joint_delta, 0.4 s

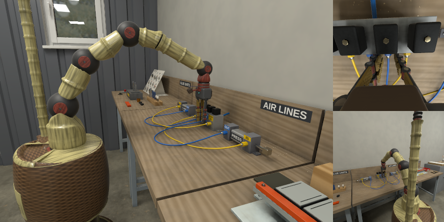R joints 26 30 17 70 0 62 -4, 653 -307 49, 0 1 -100, -38 -92 0, 30. Torso joints 60. Base. Camera -179 -942 365, 64 72 -25, 75 -67 0

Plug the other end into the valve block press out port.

R501495499504502508498500
